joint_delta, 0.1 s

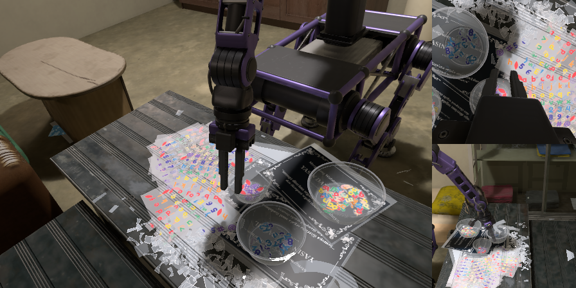R joints -5 87 8 62 -13 15 -3, 645 113 87, 25 10 -96, 32 -95 -1, 20. Torso joints 41. Camera 939 436 568, -49 -59 -64, -69 71 -12

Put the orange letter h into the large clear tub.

R507582513373497544480500
